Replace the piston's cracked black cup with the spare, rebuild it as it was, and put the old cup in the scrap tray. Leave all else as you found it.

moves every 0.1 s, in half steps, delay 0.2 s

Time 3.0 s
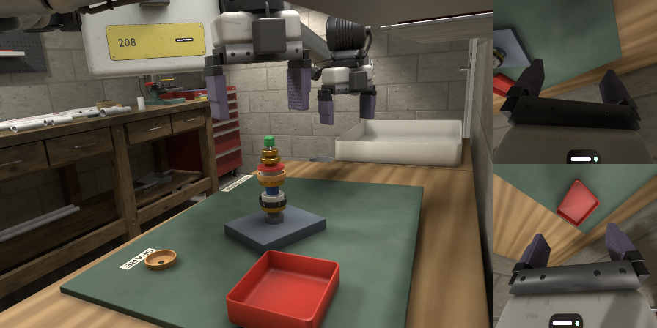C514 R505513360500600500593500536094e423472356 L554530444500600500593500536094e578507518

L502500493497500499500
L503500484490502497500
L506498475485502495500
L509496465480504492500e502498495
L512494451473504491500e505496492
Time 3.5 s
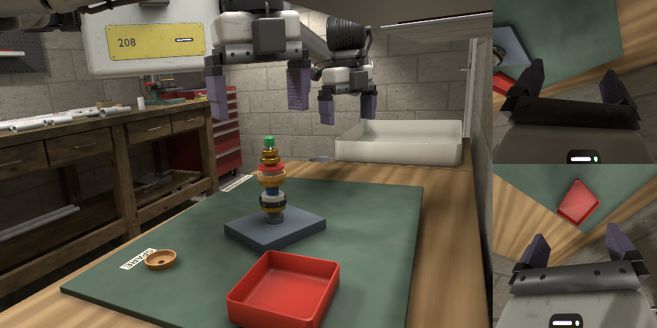C514 R505513360500600500593500536094e423472356 L554530442501600497593500536094e578508518

L515490441468506488500e505498492
L516484432463508486500e504502488
L518474425457512482500e504502488
L519464417453514477500e505502485
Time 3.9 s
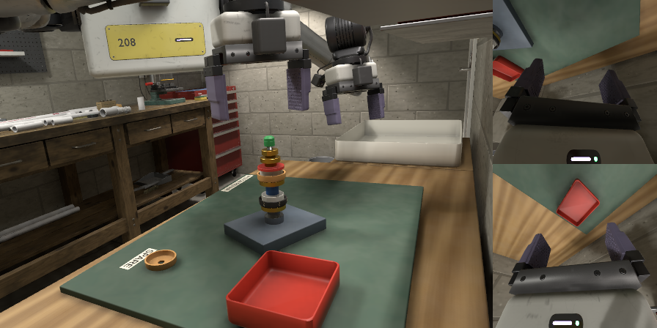C514 R505513360500600500593500536094e423472356 L557529433507598480595500533094e578508516

L517454413448518474500e505500485
L516442409444522469500e505500485
L512428410442524464500e505500483
L505412413440528458500e506500481
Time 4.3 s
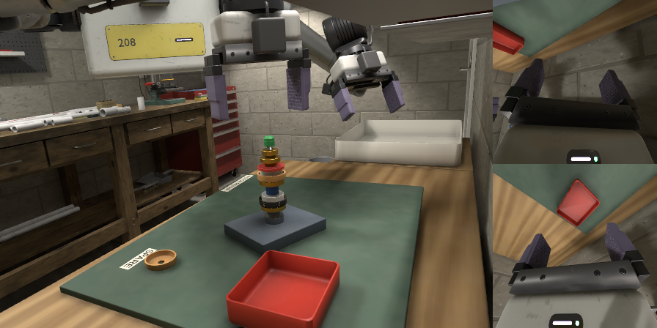C514 R505513360500600500593500536094e423472356 L560522416517584449597494524094e579508513

L496400418438532452500e506500481
L485392429436534447500e506500481
L472374434432536437500e509496478
L463336433431542423500e519482465
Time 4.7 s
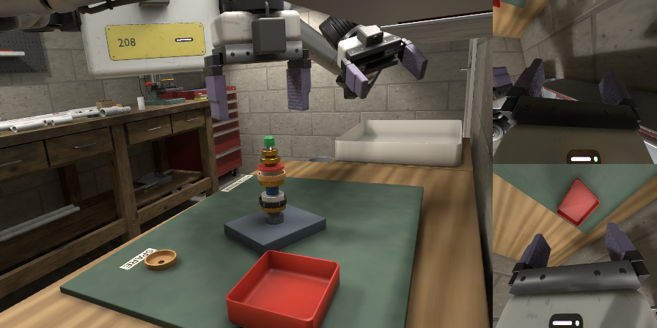C514 R505513360500600500593500536094e423472356 L561507399523551417596475511093e581508509

R510492488 L510492488499500498500 B500500500
hold
hold
L507492495
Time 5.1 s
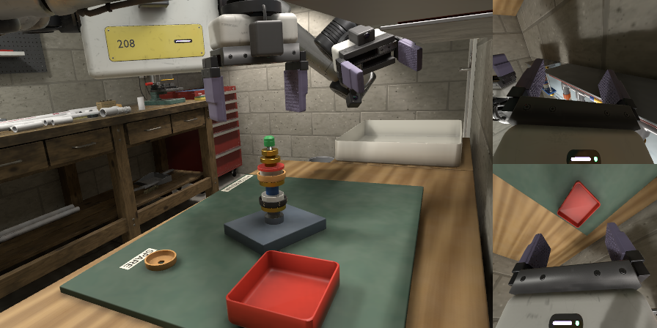C514 R504513361500600500593500536094e423472356 L559504396522535409596475514093e576513511

hold
L502496495502504495460
L494504496502504495460
L482518498502502495460
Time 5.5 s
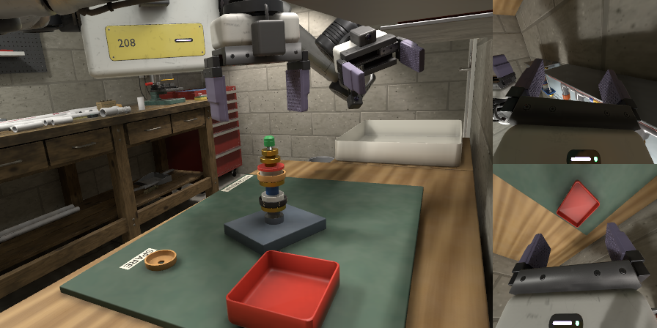C514 R504513361500600500593500536094e423472356 L559505396522536409595473512093e577513511

L470532500503502497500
L466540506
L468540505501500502460
L472534504500500500460
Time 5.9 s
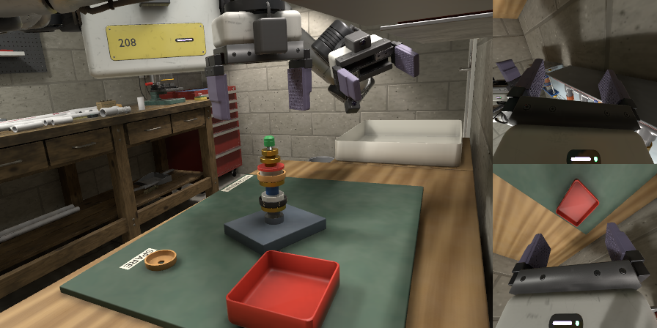C514 R505513360500600500593500536094e423472356 L555509396522536409595470511083e573518511

L475528503500500500467
L484518504
hold
hold
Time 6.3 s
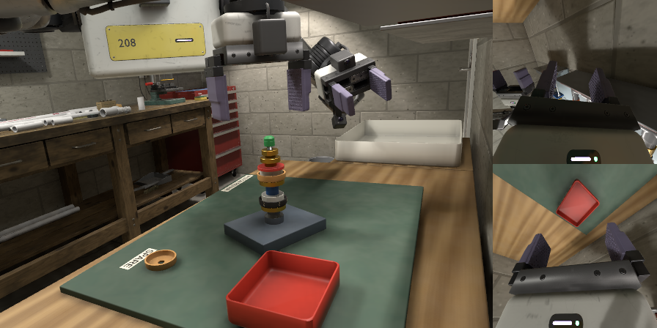C514 R505513361500600500593500536094e423472356 L550515397522536409595470511047e567523512

hold
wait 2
L499498498
L498492494497502497500
L497482491490506491500
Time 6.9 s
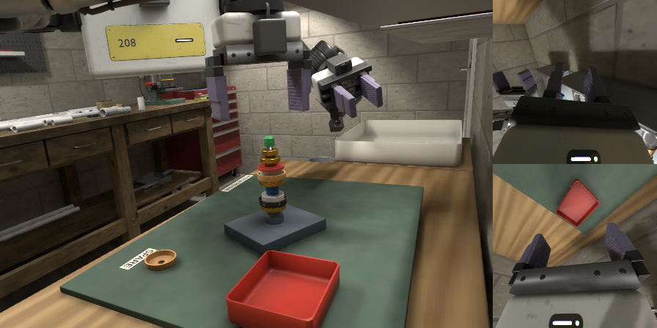C514 R505513361500600500593500536094e423472356 L549516397522536409595470511036e567523512

L495468485484510485500e510496492
L491452480479512478500e514494486
L484436474472516470500e515494482
L475424473465520462500e514492480
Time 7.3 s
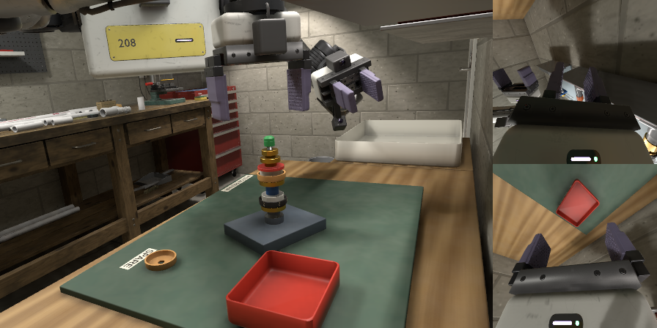C514 R505513361500600500593500536094e423473356 L549512395520529406593466509036e568523511

L468416476460524455500e516490479
L457410482457528447500e518488479
L445406490455532440500e519488476
L430410500451534435500e520486473
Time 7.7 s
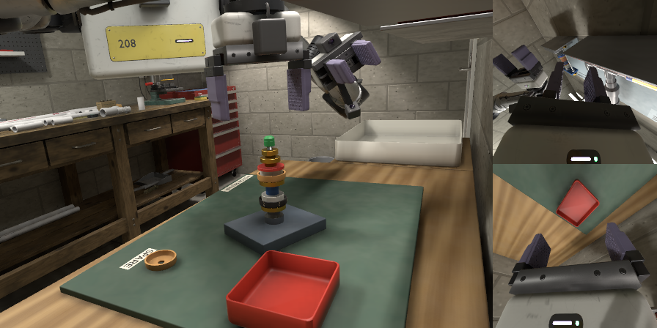C514 R505513361500600500593500536094e423472356 L543495389509498400580441508036e572521505

L419418511450534427500
L409432520450536422500
L404450529451538418500
L402474536449538414500
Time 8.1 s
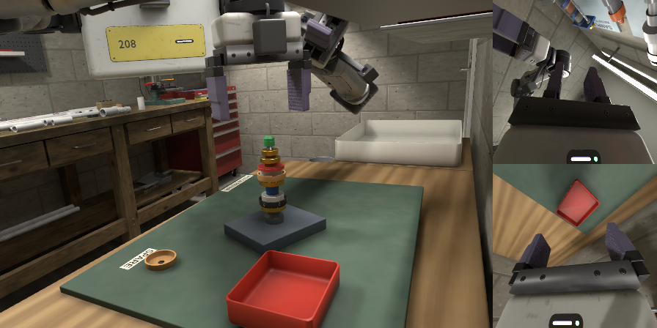C514 R505513361500600500593500536094e423473356 L530479389481471406552416516036e575518501

L406498541452536409500e519478472
L416522544453536406500e520476473
L430542542459534406500e521474475
L448560538463534409500e519474476
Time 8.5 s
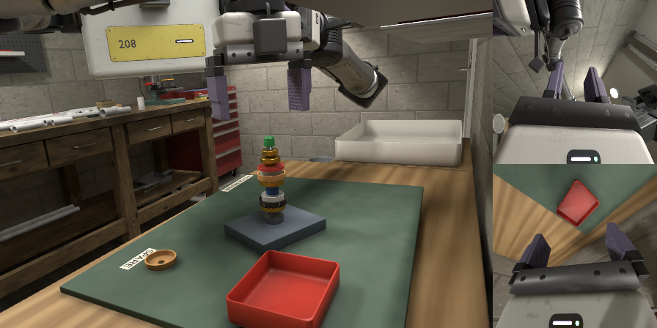C514 R505513361500600500593500536094e423473356 L511473396438466429503409541036e580514495

L467572531467530410500e520472478
L486578526470528413500e518474479
L505578519476524417500e517474481
L519576512480522422500e515474482
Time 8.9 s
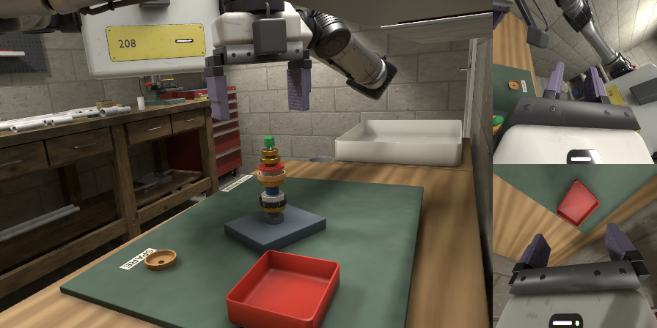C514 R505513361500600500593500536094e423473356 L499486405412506454459441570036e585507490

L532570507485518429500e512476485
L537560503487516436500e512480487
L539548503491512446500e511480490
L538536499494508453500e509484490
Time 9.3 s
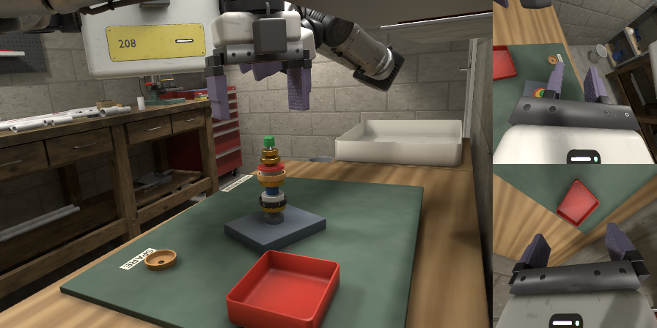C514 R505513360500600500593500536094e423473356 L502500407418542462449473582036e587503487

L536528500497506463500e506488493
L527520499497504474500
L517512500498502484500
L506506500499502492500
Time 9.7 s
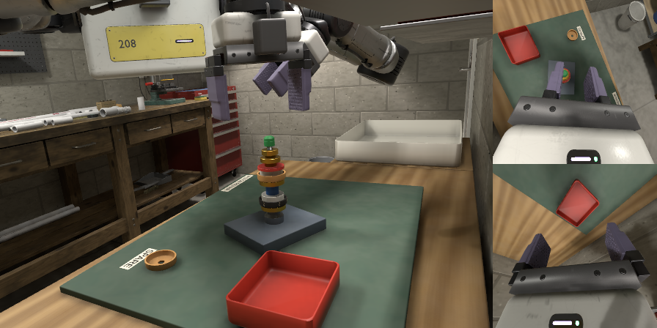C514 R505513361500600500593500536094e423473356 L510508407434566465449495586036e589500486

hold
L500500500
hold
R500500500500500500460
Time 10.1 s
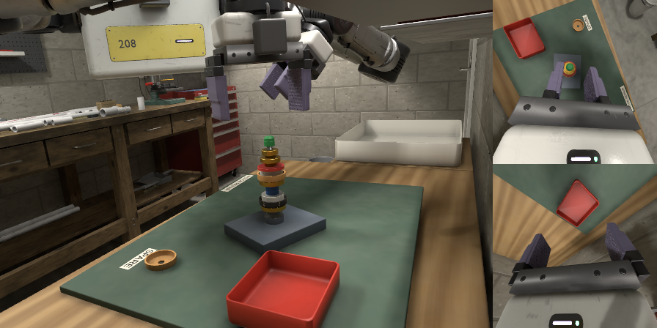C514 R505513361500600500593500536094e423473356 L512510407439571465450500587036e589499485

R497500503500506500460
R494500507500516500460
R487500517501532502460
R481500528503550501460
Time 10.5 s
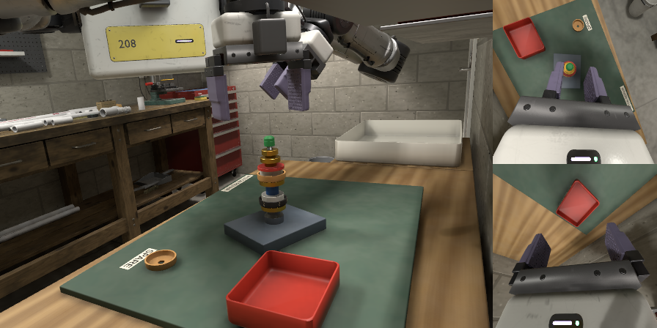C514 R504513361500600500594500533084e423473356 L512510407439571465450500587036e589499485

R475500537511560500500
R474500539519562499500
R475496541531562497500
R477494542540558492500
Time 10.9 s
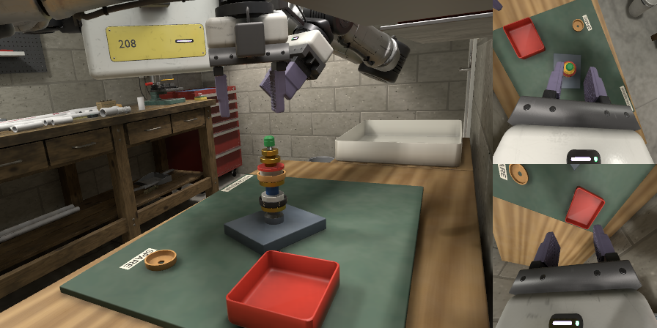C514 R501513366500600503600500504053e420475356 L512510407439571465450500587036e589499485

R477494542544554486500
R480494544546552481500
R481494541545548477500
R482496538542542476500
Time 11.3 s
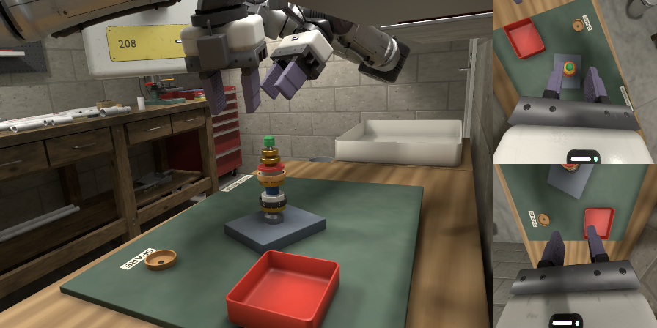C514 R496512374511596526593499463040e411483356 L512510407439571465450500587036e589499485

R480496537535538474500
R480496537529536475500
R478498534520530480500
R481498530514522486500
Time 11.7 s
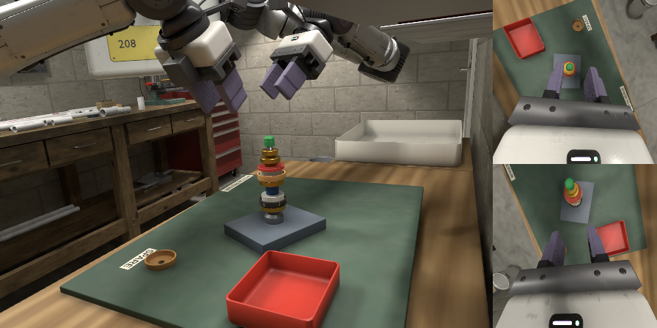C514 R492511384541579546575500433040e392498360 L512510407439571465450500587036e589499485

R488498519508512493500
R496500508503506497500
hold
hold
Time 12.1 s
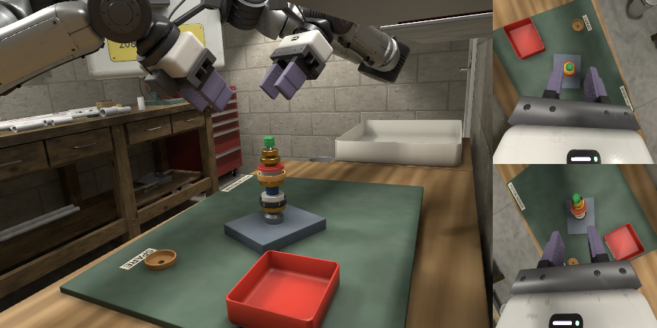C514 R488510389554571546564500424040e385502363 L512510407439571465450500587036e589499485

R503516501502498499500 L497504499
R503534503505500496500 L496508495
R508564504507500491500 L493516494
R510588505510500488500 L490524491
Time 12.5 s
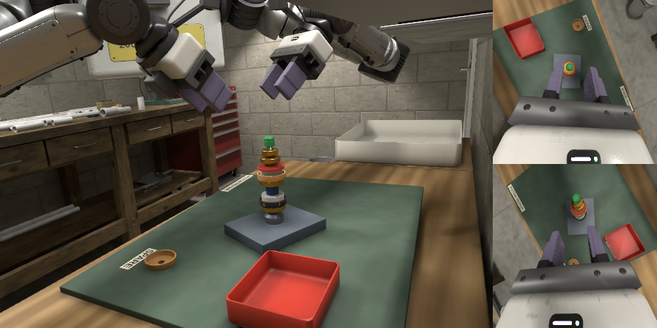C514 R489511389555570546564500423040e385503363 L512510407439571465450500587036e589499485

R513606506512500485500 L485534488
R515610505513500484500 L484538485
R515612505513500484500 L484538487
R518610508512500485500 L488534490
